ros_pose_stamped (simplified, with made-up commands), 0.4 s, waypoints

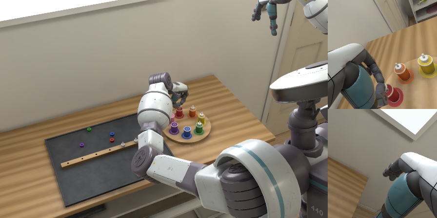R 695 -401 531, 0 0 -100, 99 -14 0, 119, tips 21 -14 152, 30 130 154, 6 130 155. L 856 -89 89, 4 -8 -100, -41 91 -9, 0, tips 24 -48 132, 28 -68 135, 9 -56 79. Camera -356 694 1272, 66 -38 -64, -49 -87 1
right_pose: {position: {x: 0.6946, y: -0.4005, z: 0.5312}, orientation: {x: 0.754, y: 0.656, z: 0.001, w: 0.001}}
right_gripper: {position: 0.1190}
right_thumb: {thumb_x: 0.0213, thumb_y: -0.0136, thumb_z: 0.1519}
right_index: {index_x: 0.0299, index_y: 0.1296, index_z: 0.1536}
right_middle: {middle_x: 0.0058, middle_y: 0.1303, middle_z: 0.1545}
left_pose: {position: {x: 0.8562, y: -0.0887, z: 0.0890}, orientation: {x: -0.209, y: 0.977, z: -0.042, w: 0.011}}
left_gripper: {position: 0.0000}
left_thumb: {thumb_x: 0.0242, thumb_y: -0.0476, thumb_z: 0.1324}
left_index: {index_x: 0.0281, index_y: -0.0676, index_z: 0.1349}
left_middle: {middle_x: 0.0090, middle_y: -0.0556, middle_z: 0.0790}

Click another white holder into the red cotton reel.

right_pose: {position: {x: 0.6948, y: -0.4007, z: 0.5308}, orientation: {x: 0.754, y: 0.656, z: 0.001, w: 0.001}}
right_thumb: {thumb_x: 0.0212, thumb_y: -0.0135, thumb_z: 0.1519}
left_pose: {position: {x: 0.8573, y: -0.0903, z: 0.0821}, orientation: {x: -0.209, y: 0.977, z: -0.041, w: 0.011}}
left_thumb: {thumb_x: 0.0249, thumb_y: -0.0532, thumb_z: 0.1297}
left_index: {index_x: 0.0290, index_y: -0.0618, index_z: 0.1319}
left_middle: {middle_x: 0.0091, middle_y: -0.0556, middle_z: 0.0790}
